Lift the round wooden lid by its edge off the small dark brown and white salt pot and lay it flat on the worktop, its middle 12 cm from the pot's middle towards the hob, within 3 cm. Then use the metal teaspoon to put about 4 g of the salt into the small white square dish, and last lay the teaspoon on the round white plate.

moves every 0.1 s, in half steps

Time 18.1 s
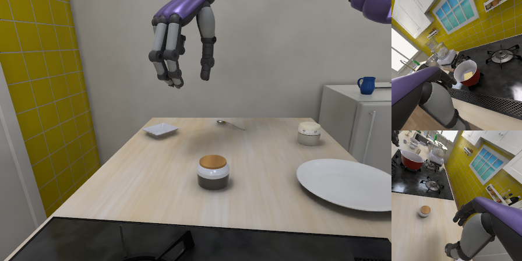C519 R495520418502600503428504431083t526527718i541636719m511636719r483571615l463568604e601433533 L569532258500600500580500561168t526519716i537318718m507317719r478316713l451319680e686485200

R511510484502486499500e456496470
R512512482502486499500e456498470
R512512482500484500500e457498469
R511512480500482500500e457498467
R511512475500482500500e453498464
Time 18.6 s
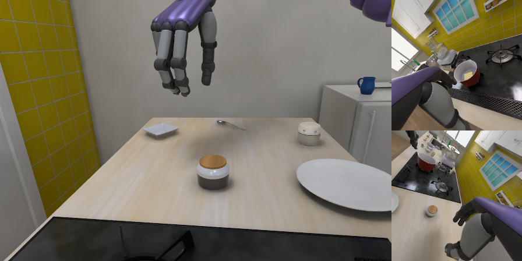C519 R497524413503600507440507421083t527527718i541636719m511636719r483571615l463568604e596431528 L569532258500600500580500561168t526519716i537318718m507317719r478316713l451319680e686485200

R512514473499482498500e450498461
R512516473497482499500e452498462
R511516471497482499500e454496461
R513518470496482500500e452500460
R511518466496482500500e452502460
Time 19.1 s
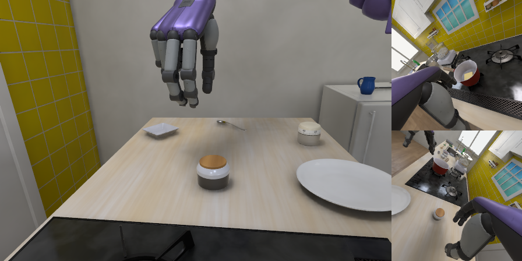C519 R500529404504600508456509411083t527527718i541636719m511636719r483571615l463568604e589428521 L569532258500600500580500561168t526519716i537318718m507317719r478316713l451319680e687485200

R511518466496480502500e453502458
R511518466495480502500e453504458
R512518464494482501500e453506458
R510518465494482501500e453506458
R511522466492484501500e453510458
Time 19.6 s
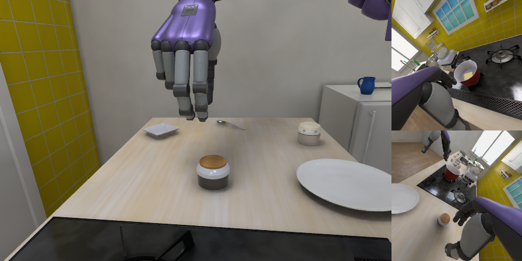C519 R502535394502600508474508404083t527527718i541636719m511636719r483571615l463568604e582427514 L569532258500600500580500561168t526519716i537318718m507317719r478316713l451319680e687485200

R510520465492484501500e455510459
R511518466492484501500e455512459
R511518466492486501500e455514459
R511520466492486501500e456516461
R510518469492486501500e458516460
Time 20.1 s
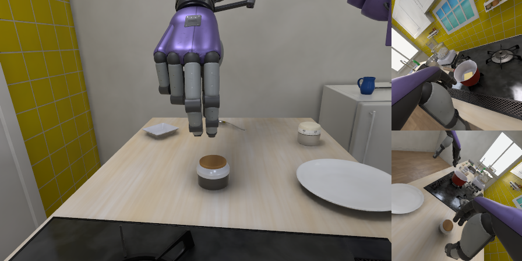C519 R504541383501600504489505401083t527527718i541636719m511636719r483571615l463568604e575428507 L569532258500600500580500561168t526519716i537318718m507317719r478316713l451319680e687485200

R509516472490488502500e461516463
R508516474490490502500e462516464
R508514474492492501500e462516464
R507512477494492501500e464516464
R507512481494494501500e467518466
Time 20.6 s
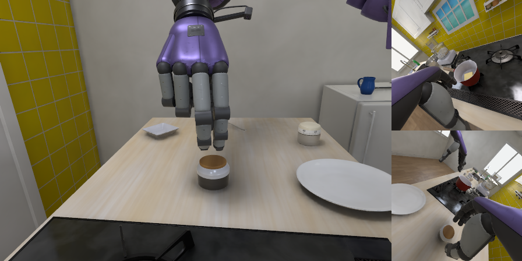C519 R505546376501600500500500400083t527527718i541636719m511636719r483571615l463568604e570430502 L569532258500600500580500561168t526519716i537318718m507317719r478316713l451319680e687485200

R506510484494494501500e469516470
R508506488494496501500e471514469
R507504490495496502500e473512470
R506504493
R503500497
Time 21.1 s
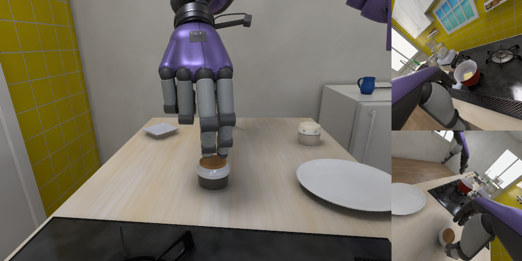C519 R506548372500600497504497400083t527527718i541636719m511636719r483571615l463568604e568431500 L569532258500600500580500561168t526519716i537318718m507317719r478316713l451319680e686485200

R503498501497500499500
hold
hold
hold
hold
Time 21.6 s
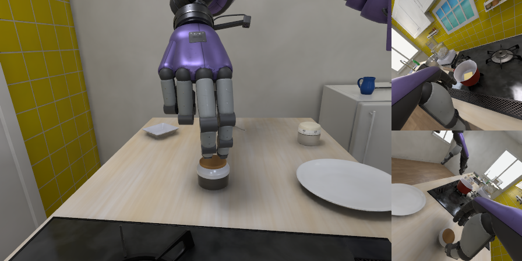C519 R506548371500600496504496400083t527527718i541636719m511636719r483571615l463568604e568433501 L569532258500600500580500561168t526519716i537318718m507317719r478316713l451319680e686485200

hold
hold
R502498505
hold
hold
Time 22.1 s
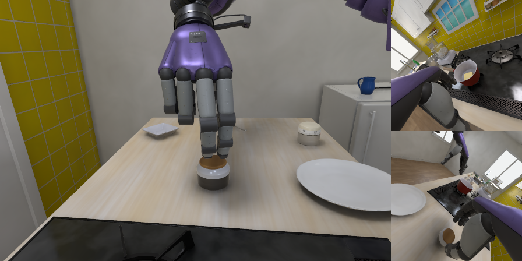C519 R506548372500600496504496400083t527527718i541636719m511636719r483571615l463568604e568433501 L569532258500600500580500561168t526519716i537318718m507317719r478316713l451319680e686485200

hold
R503506503t500504500i500497500m500497500
R503518503t500506500i500495500m500495500e471520474
R501530502e467536480
R501532502t500504500i500495500m500495500e467546484
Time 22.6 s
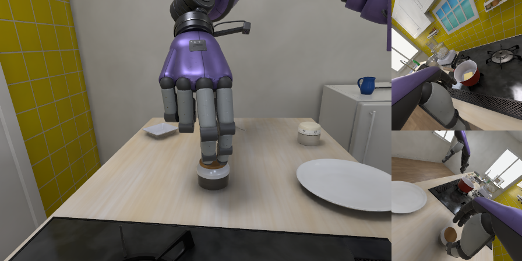C519 R506553372501600497504497400073t527533718i541631719m511632719r483571615l463568604e566436501 L569532258500600500580500561168t526519716i537318718m507317719r478316713l451319680e687485200

R502530504i500498500m500499500e469544485
R503524503t500511498i500494499m500495499r500500497l501501497e473536484
R503516503t500503500i500498500m500499500r499500500l501500500e476524480
R503512503t500510498i500494499m500494499r500500497l501500497e478514475
R501504502t499495501i500502501m500501501r500500502l500499502e480508474
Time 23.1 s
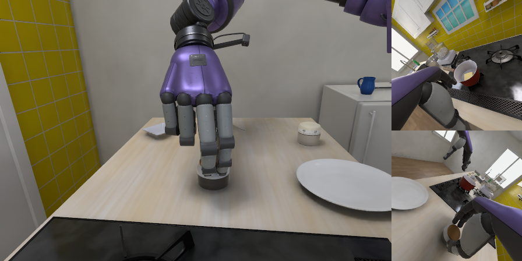C519 R506559371501600496504496400058t527541717i541625719m511626718r483570613l463569602e564443502 L569532258500600500580500561168t526519716i537318718m507317719r478316713l451319680e687485200

R503500503e481502473
Rl500500502e481502473
Ri500501500
Rt500505500i500494500m500495500
hold
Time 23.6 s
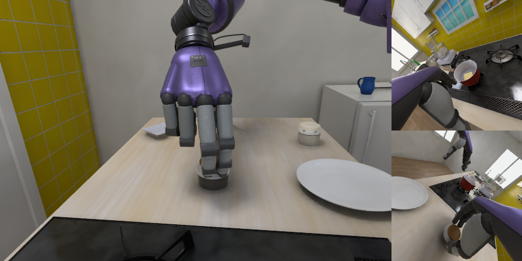C519 R506559371500600496504496400062t526538718i541625720m511626719r483570616l462568604e564443503 L569532258500600500580500561168t526519716i537318718m507317719r478316713l451319680e686485200

Rt500506500i500494500m500495500
Rt500504500i500493500m500495500
Rt500504500i500498500m500495500
Rt500499500m500495500
Rt501503499i500497499m500499499
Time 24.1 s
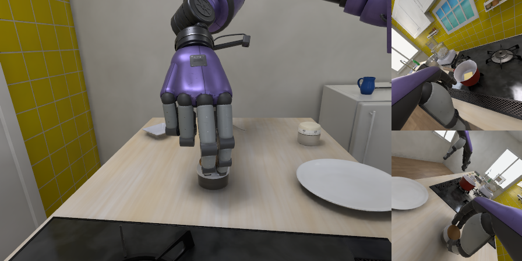C519 R506559371500600496504496400055t526540718i541621720m511620720r483570616l462568604e564443503 L569532258500600500580500561168t526519716i537318718m507317719r478316713l451319680e686485200

Rt501506499i500495499m500498499r500500497l501500498
Rt501511498i500494498m500497498r500500495l501501495
Rt501509499i499495499m500498499r500500495
Rm500497499r500500495l501501496
R502492504r500501495l501501496
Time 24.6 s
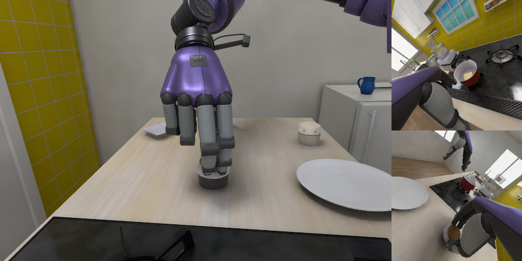C519 R506559371500600496504496400053t526541718i541619719m511620719r483570609l463569599e564443503 L569532258500600500580500561168t526519716i537318718m507317719r478316713l451319680e686485200

R502484504r500501495l501501496
R502472504r500501495l500501496
R504464498t500508498i500495499r499501495l500501496
R501468473
R498478446t500509498i500494499m500496499r499501496l500501496e458486427
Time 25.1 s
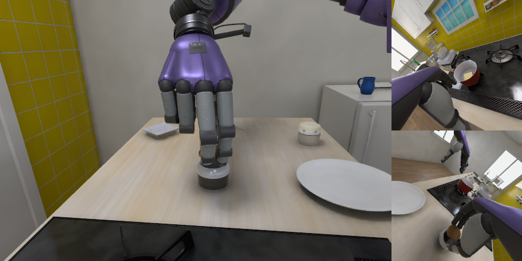C519 R506552367500600495504495400051t526542717i542619720m511620719r483571602l462571593e565441502 L569532258500600500580500561168t526519716i537318718m507317719r478316713l451319680e686485200

R496492423e447490406
R496504414501500502500i499494499r500502497l500501497e446490395
R497510411e447508401
R496514418t501509499r500503498l500501499e449528416
R497530435
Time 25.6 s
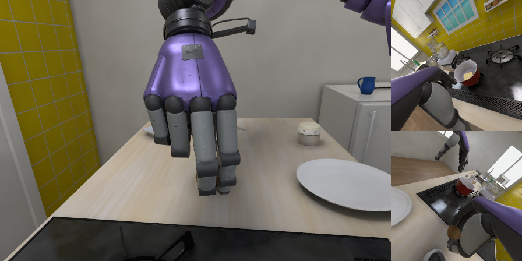C519 R504555345501600499504499400051t526542718i542619720m511619719r483574598l461573589e554438481 L569532258500600500580500561168t526519716i537318718m507317719r478316713l451319680e687485200

R500544456
R502554479
R501554497
R502540504
R503522503
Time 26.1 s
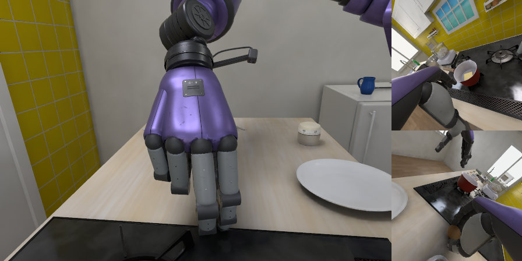C519 R504568340501600497504497400051t526542718i542618719m511619719r483575598l461573589e549444474 L569532258500600500580500561168t526519716i537318718m507317719r478316713l451319680e687485200

R503508501
R503510503
hold
R502510505
hold
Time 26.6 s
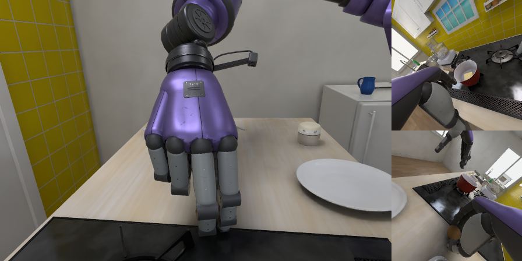C519 R504568340500600495504495400051t525541718i542617719m511619719r483575598l461573589e549446476 L569532258500600500580500561168t526519716i537318718m507317719r478316713l451319680e686485200

hold
Rt501505499i500498500m500499500
Rt500499500i500499500m500499500
Rt500499500i500502500m500502500
Rt500498500i500503500m500503500
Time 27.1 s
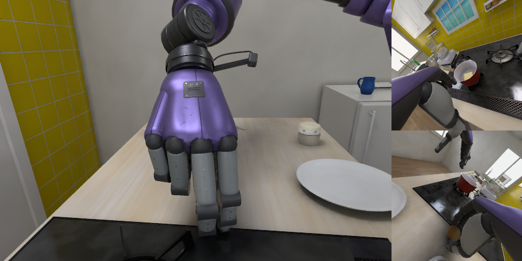C519 R504568340500600495504495400053t525539718i542617719m511619719r483575598l461573589e549446477 L569532258500600500580500561168t526519716i537318718m507317719r478316713l451319680e686485200

Rt500497500i500505500m500505500
Rt501493500i500512501m500509501r500499503l500499503
Rt501492500i500515501m500512501r500495506l502495505
Rt501492500i500516501m500511501r500497510l501498507
Rt501495499i500512500m500509500r500499506l502496506
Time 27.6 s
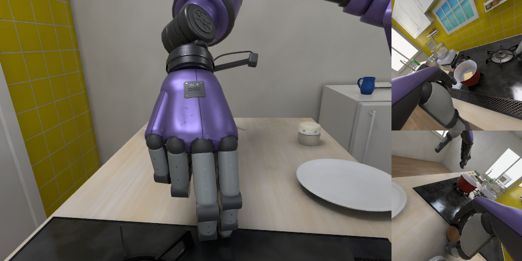C519 R504568340500600495504495400074t526532718i541632719m511631719r483571606l462570595e549446476 L569532258500600500580500561168t526519716i537318718m507317719r478316713l451319680e686485200

Ri500508500r500499504l501499509
R502496504t501498500i500504501m500504501r500500504
R502476504t501500500i500502501m500502501l500501505
R502448504t500503501i500497501m500498501r500500504l501500503e498478472
R503422503t500504500i500494500m500495500r500500504
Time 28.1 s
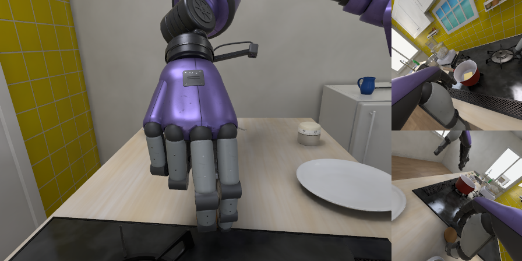C519 R504562340500600495504495400078t527531718i541635720m511634720r483571612l463568604e551443477 L569532258500600500580500561168t526519716i537318718m507317719r478316713l451319680e686485200

R503418501i500494500l501500501
R501434502r500500503
R502460504
R502482504
hold
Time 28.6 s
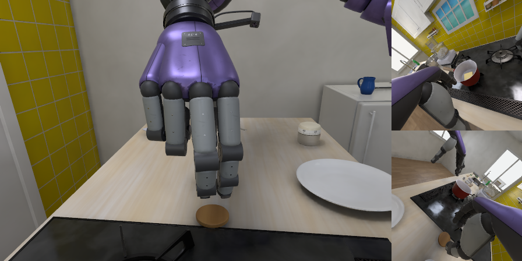C519 R504549340500600496504496400072t527533717i541631720m511631720r483570616l463568605e554437479 L569532258500600500580500561168t526519716i537318718m507317719r478316713l451319680e686485200

hold
hold
hold
hold
R502498499
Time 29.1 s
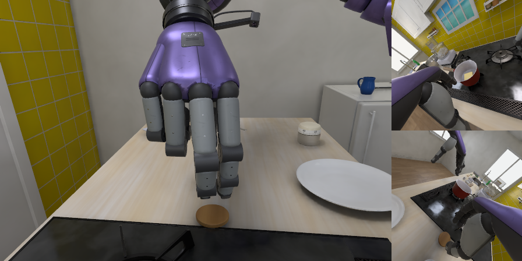C519 R504550340500600496504496400072t527533717i541631720m511631720r483570616l463568605e554437479 L569532258500600500580500561168t526519716i537318718m507317719r478316713l451319680e686485200

hold
hold
R502496504
hold
Rt499500500
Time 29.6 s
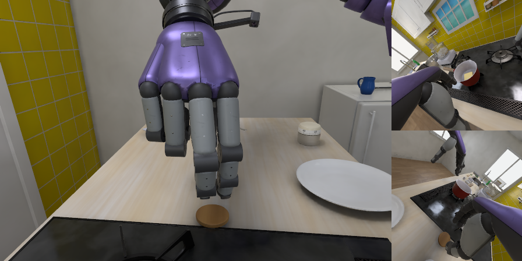C519 R504549340500600496504496400072t527533717i541631720m511631720r483570616l463568605e554437478 L569532258500600500580500561168t526519716i537318718m507317719r478316713l451319680e686485200

Rt499495501i499507501m499492496
Rt499479503i495524503m498469478
Rt500462502i491534502m498448443
Rt500458498i491540497m500457427
Rt501471496i490523496m502479438
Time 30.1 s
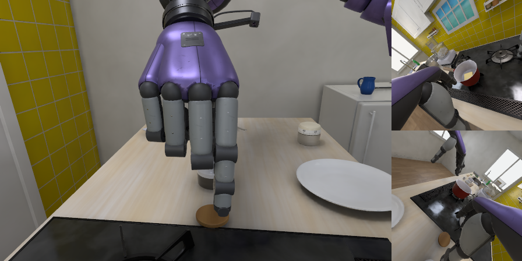C519 R504549340500600496504496400107t526492719i532673721m509577651r483570616l463568605e554437478 L569532258500600500580500561168t526519716i537318718m507317719r478316713l451319680e686485200

Rt500484496i493515495m502497468
Ri496506498m501500488
hold
hold
R506498517500492500500t500510502i500489502
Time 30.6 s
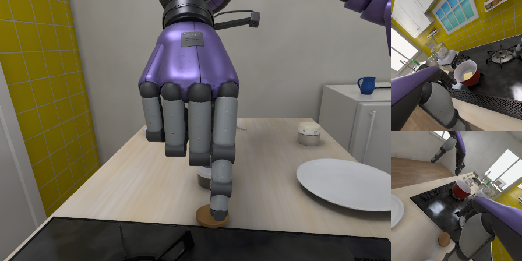C519 R504549340500600496505496400122t526482716i526682717m511576630r483570616l463568605e554437478 L569532258500600500580500561168t526519716i537318718m507317719r478316713l451319680e686485200

R511500534502482499500t500518502i500481502
R516500554502472499500t500517501
R518500564502466499500t500511500i500488500
R518502569504464498500t500510500i500488500e485534496
R519504571505464498500t500513500i500487500e485524485
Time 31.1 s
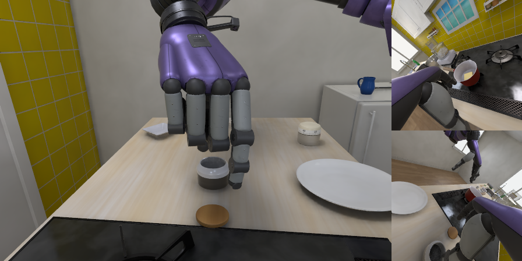C519 R508550355499600497533497406086t526505718i526656719m511576630r483570616l463568605e554446488 L569532258500600500580500561168t526519716i537318718m507317719r478316713l451319680e687485200

R520502568505464496500t500512500i500488500
R520502570507464497500t500510500i500488500
R519502571509464496500t500510500i500488500
R520502570509462496500t500510500i500488500
R520502570509462496500t500509500i500488499
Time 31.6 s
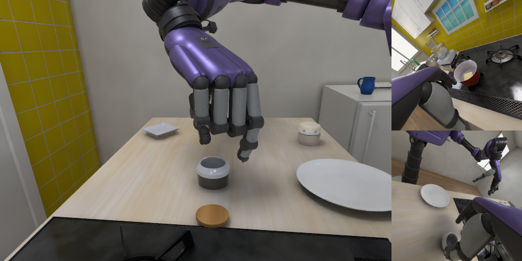C519 R513551373500600499564499423059t526522718i526637719m511576630r483570616l463568605e555452493 L569532258500600500580500561168t526519716i537318718m507317719r478316713l451319680e686485200

R519502571510464498500t500510500i500488492
R519502571508464499500t500510500i500489487
R520502570507464497500t500510495i502488481
R522502569509462496500t500510489i502490486
R520502568510462498500t501509484i502490492
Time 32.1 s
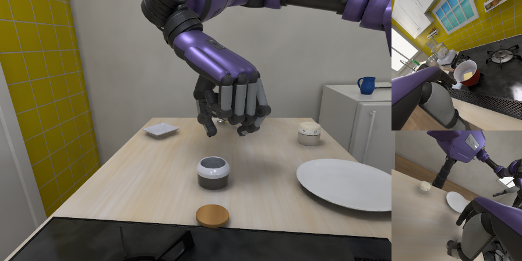C519 R518552392499600501586501450032t527538710i529617698m511576630r483570616l463568605e556455497 L569532258500600500580500561168t526519716i537318718m507317719r478316713l451319680e686485200

R520502570510464498500t500504490i501491499
R520500570510464498500t501502495i501495500
R520500570510462498500t502511493i501495500
R520500570510462498500i500495500
R522502569510464498500t501510494
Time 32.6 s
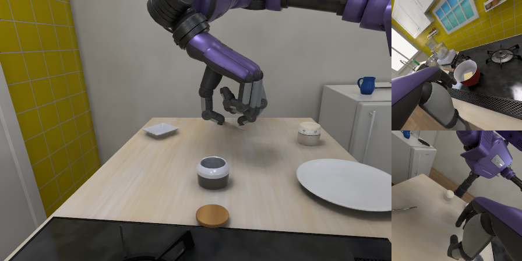C519 R522553410497600503598503482015t529551697i530608699m511576630r483570616l463568605e558457501 L569532258500600500580500561168t526519716i537318718m507317719r478316713l451319680e686485200

R521502572510464498500t500505498i500497500
R521500572510464498500t500504499
R520500570510464498500i500498499
R522500569510464498500t501504499i501496498m500500498r499500498l500500498
R520500570510464498500t500499500i500498499m500501500r499500500l500500499e492482482
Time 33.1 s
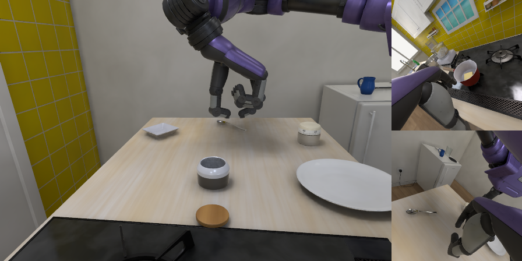C519 R527554428495600505598504517008t529557695i531605698m511576629r483570615l463568604e562460508 L569532258500600500580500561168t526519716i537318718m507317719r478316713l451319680e686485200

R521500572510464498500t500501500i501497499m499500499r499500499e494474483
R521500572510464498500t500501501i500501501m499500501r500500501l501500501e497466484
R523500571510464498500t500502500i500499500m499500500l501500500e500460485
R521498572510464498500t500502500i500501500m500500501l501500501e501460487
R522500573512464497500t500501500i500501500e503478497
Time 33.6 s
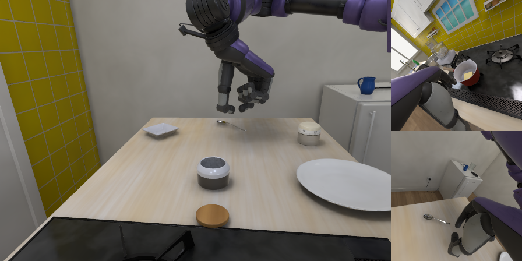C519 R532555446492600505586505551007t529558695i531605698m510576629r483570615l463568604e569462518 L569532258500600500580500561168t526519716i537318718m507317719r478316713l451319680e686485200

R522502573512466497500m499500501e503494503
R519506562511474495500e498486495
R515508548510482498500e491454480
R516506545512486497500e491424475
R519506553514486496500e494416476
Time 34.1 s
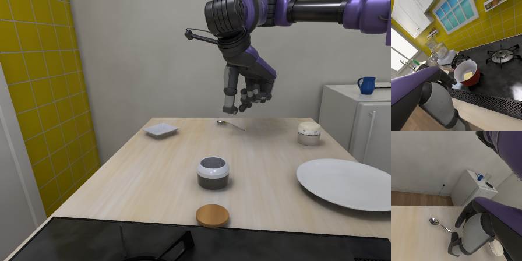C519 R535559456491599505572504569007t529558696i531606698m510576630r483570616l463568605e576472526 L569532258500600500580500561168t526519716i537318718m507317719r478316713l451319680e686485200

R517520552512490497500e491420475
R512534541510496498500i501500500e482396460
R506534524506500499500e474378446
R505520515m499500500e470398443
R506506508e478444461
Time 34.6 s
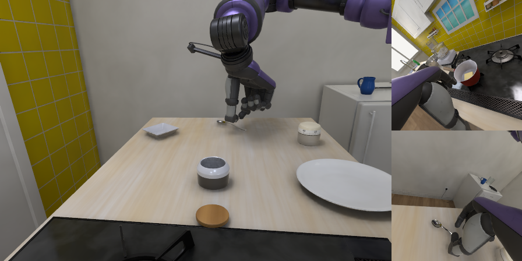C519 R536567462491599510569499572007t529558696i532606698m509576630r483570616l463568605e576457523 L569532258500600500580500561168t526519716i537318718m507317719r478316713l451319680e686485200

hold
Ri501500500
hold
hold
Ri499500500
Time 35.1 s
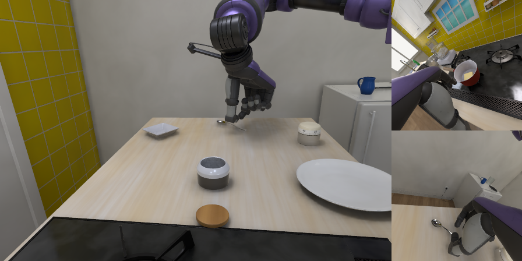C519 R536567461491599509569500572007t529558696i533606698m509576630r483570616l463568605e576456523 L569532258500600500580500561168t526519716i537318718m507317719r478316713l451319680e686485200

R504498509
R503498507
hold
hold
R504478505498502501500t500498500i500502500e486456469
